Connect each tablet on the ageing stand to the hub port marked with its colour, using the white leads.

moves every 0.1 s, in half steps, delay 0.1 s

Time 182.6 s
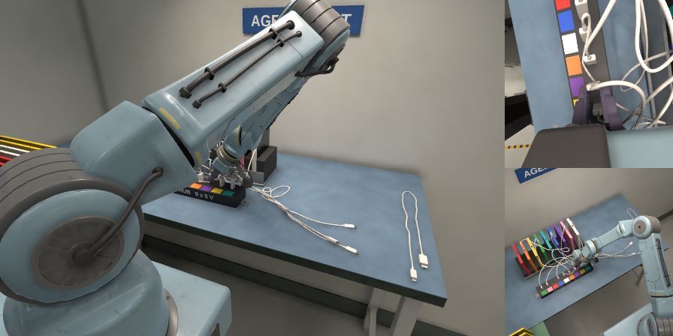C527 R463601438446581523538499592014e516503374

R503496503
R504498504
R503506503
R501514501
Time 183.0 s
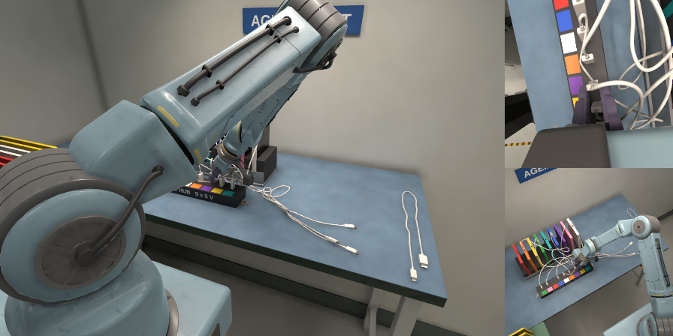C527 R463601439447582522539500592014e515502375

R501518501
R503520503
R506520503
hold
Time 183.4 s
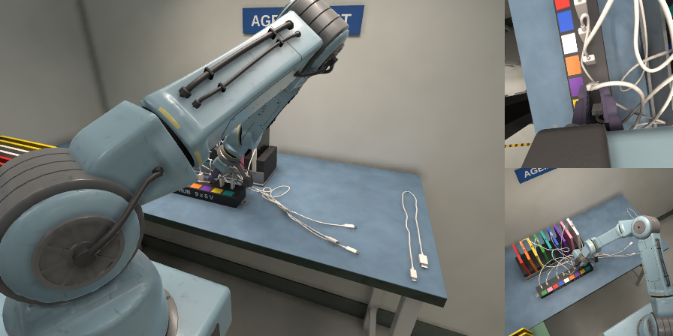C527 R463601439446581523538500593014e516503375

hold
R506508503
R506498503
R504498501
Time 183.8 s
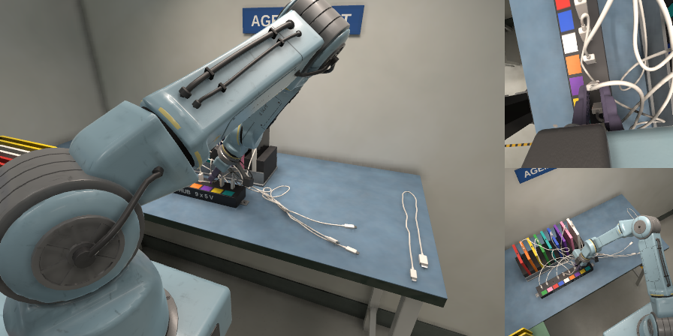C527 R463601439447582522538500592014e516502375

R504498498
R501506499
R500514500
R500518500
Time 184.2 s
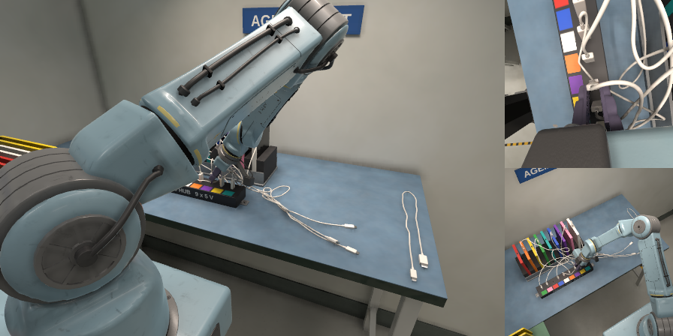C527 R463601438447582522538500592014e515502375

R501522501
R501522501
hold
hold
R500508503
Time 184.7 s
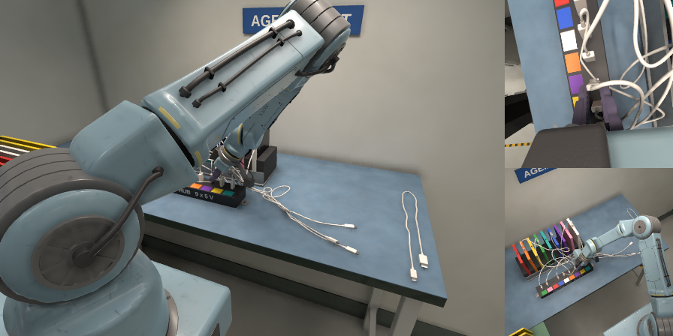C527 R464602438447582523538500592014e516503374

R499496501
R495494503
R489496501
R492504500
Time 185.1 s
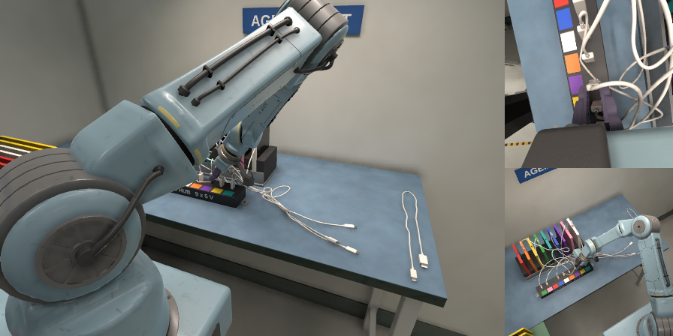C527 R463601438448582522539500592014e515501375

R497512500
R500516500
R501518501
hold
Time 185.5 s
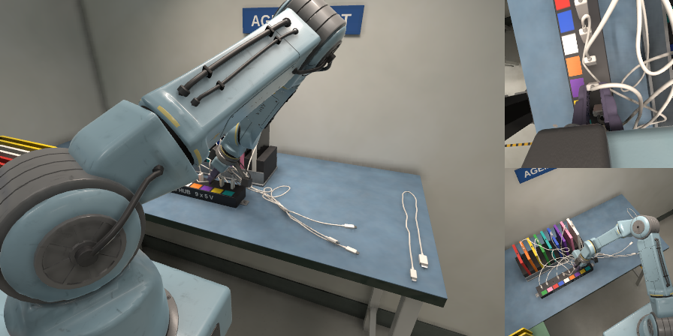C527 R462602438447582523539499592014e515503375

R500520500
hold
hold
R500508500
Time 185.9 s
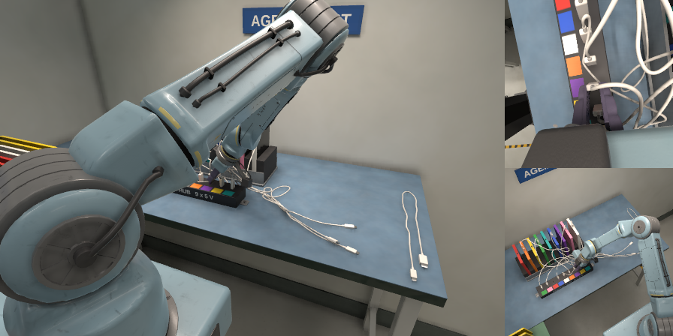C527 R462602438447581523539499592014e516503375

R501496501
R502494504
R502494507
R502504504
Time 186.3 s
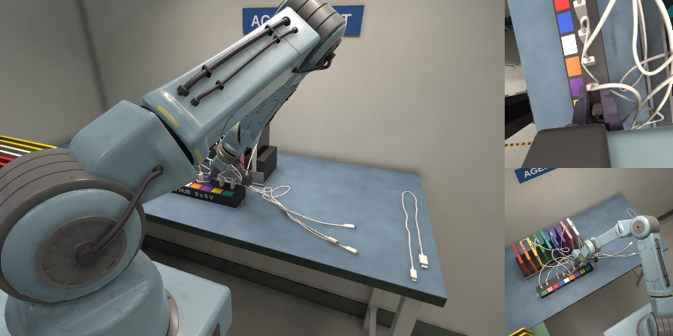C527 R462601439448582522539500592014e514502375

R501514501
R500518500
R500518500
hold
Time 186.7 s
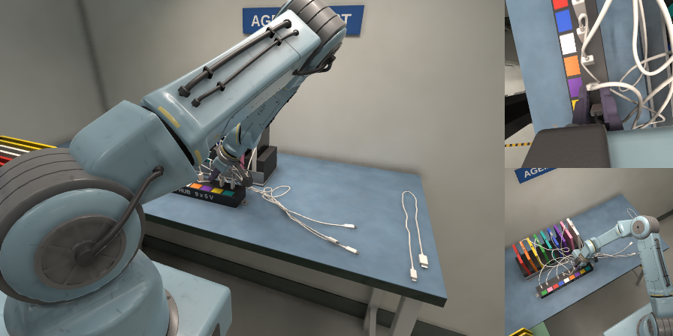C527 R463602439447582523539499592014e515503376

hold
hold
R500514503
R500520503
R500524503
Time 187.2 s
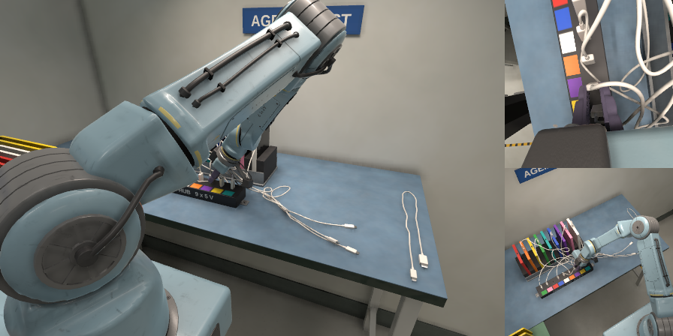C527 R463603439447582522538500592014e515504376

R500524503
hold
hold
hold
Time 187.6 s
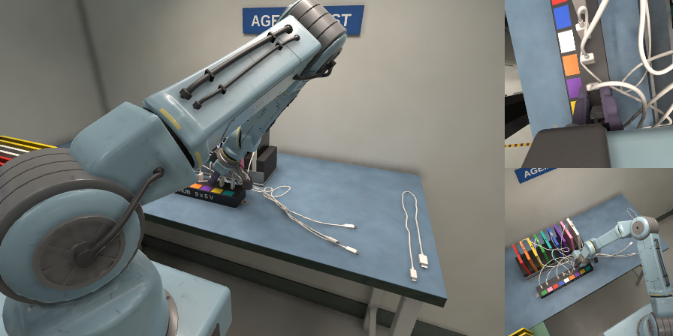C527 R463604439447582522538499592014e516505376

R500512503
R500506503
R500502503
R500500503499500499510
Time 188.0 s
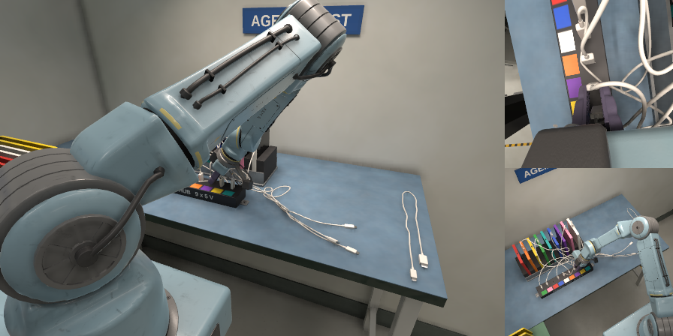C527 R463604439447582522538500592014e515504376

R500498503500500500508
hold
hold
R503494503
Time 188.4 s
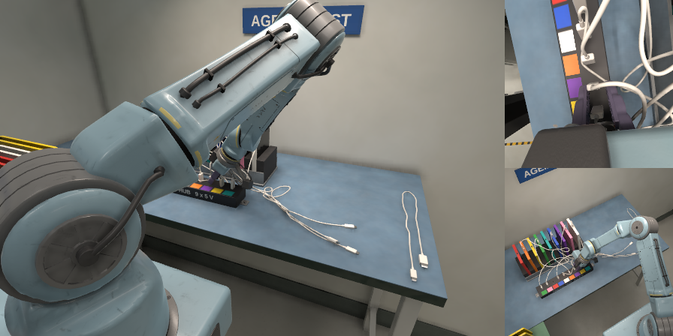C527 R462604439447582521538500593023e515504376

R515472495
R529444483500502500500e508450464
R539420454
R539412430497506497500
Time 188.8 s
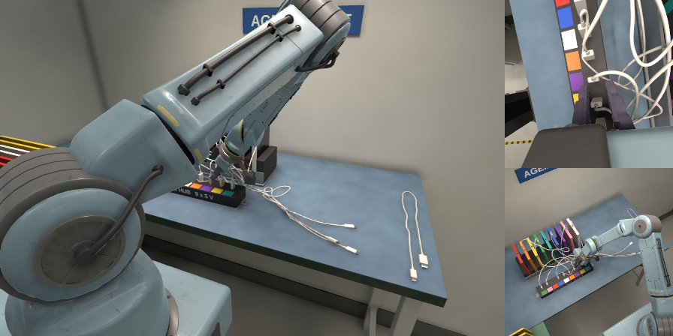C527 R467596436448582522539500592023e517494369

R544436418484520491500
R547466421472534483500
R550486429466540481500
R552496436466540481500
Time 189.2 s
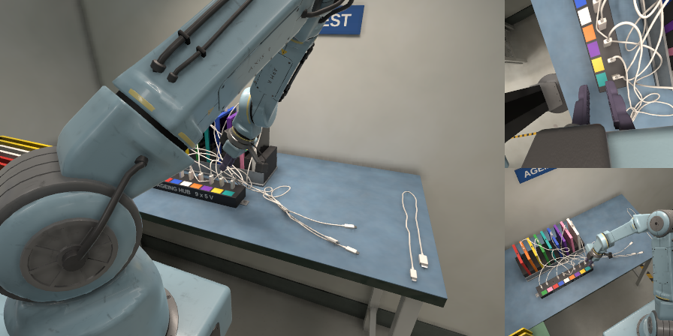C527 R476584419459589518555508583023e509475358

R555502445465542479500
R557506452465542479500
R562510461465542479500
R565516470465542479500
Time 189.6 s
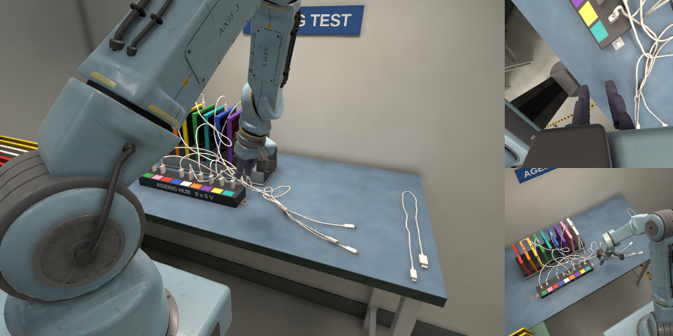C527 R488584407476597505579517559023e497467361

R568518478465542479500
R571522483465542479500
R574524489463542478500
R573528493463542478500
